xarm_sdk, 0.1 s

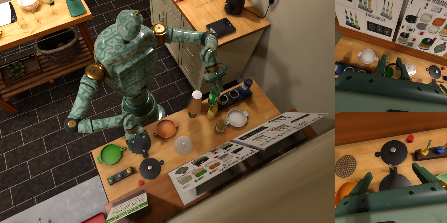R 481 -277 129, 63 -11 -77, -15 -99 1, 110. L 605 216 416, 69 -10 -72, -16 -99 -2, 27. Base. Camera 895 -412 1444, -33 29 -90, 66 76 0
right.set_servo_cartesian([481.2, -277.1, 128.8, 179.1, -39.4, -8.1])
right.set_gripper_position(850)
left.set_servo_cartesian([604.7, 215.6, 415.7, -178.8, -44.2, -10.3])
left.set_gripper_position(209)
base.move(0.0, 0.0, 0.0)

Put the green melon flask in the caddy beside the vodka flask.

right.set_servo_cartesian([480.9, -277.2, 128.9, 179.1, -39.4, -8.2])
left.set_servo_cartesian([598.5, 271.0, 416.3, -178.4, -44.0, -4.3])
left.set_gripper_position(2)
base.move(-0.1, 0.1, 0.0)
